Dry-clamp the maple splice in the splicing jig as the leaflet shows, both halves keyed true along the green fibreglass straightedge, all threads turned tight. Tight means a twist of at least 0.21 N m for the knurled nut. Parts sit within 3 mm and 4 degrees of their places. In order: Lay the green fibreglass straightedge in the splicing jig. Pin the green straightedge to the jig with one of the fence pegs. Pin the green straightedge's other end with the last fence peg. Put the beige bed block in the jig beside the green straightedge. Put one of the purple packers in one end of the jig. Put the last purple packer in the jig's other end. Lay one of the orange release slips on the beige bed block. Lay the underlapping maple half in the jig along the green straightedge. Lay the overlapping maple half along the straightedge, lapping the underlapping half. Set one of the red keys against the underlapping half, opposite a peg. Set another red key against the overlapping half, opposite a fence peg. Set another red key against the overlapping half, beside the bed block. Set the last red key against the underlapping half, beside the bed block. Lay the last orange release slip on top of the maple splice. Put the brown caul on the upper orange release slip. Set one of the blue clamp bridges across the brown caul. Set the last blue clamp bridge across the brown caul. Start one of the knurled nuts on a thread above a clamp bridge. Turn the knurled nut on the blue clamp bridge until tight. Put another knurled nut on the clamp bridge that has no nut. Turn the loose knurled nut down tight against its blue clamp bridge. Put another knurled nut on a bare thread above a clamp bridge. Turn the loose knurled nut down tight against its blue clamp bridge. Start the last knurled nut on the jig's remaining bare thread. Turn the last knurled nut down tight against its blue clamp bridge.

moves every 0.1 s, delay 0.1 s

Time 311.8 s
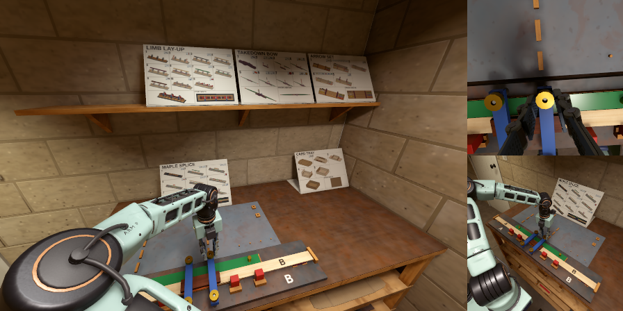C523 R476649357500600500591500543029e451551277

R500502501500467500500
R500500500500454500500e511485502
R501499499500449500500
R500500500500447500500
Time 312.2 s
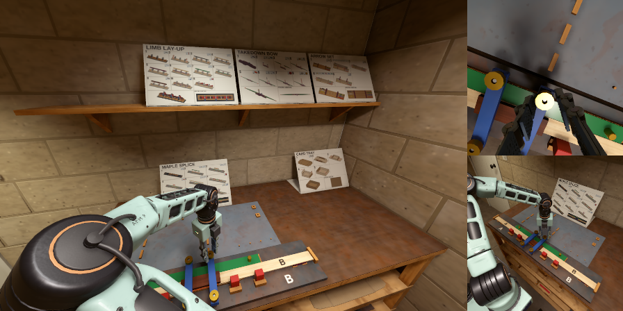C523 R476650357500600500555500584036e454546278

R500500500500448500500e516482505
R500500500500448500500
R500500500500448500500
R500500500499448500500e518484507
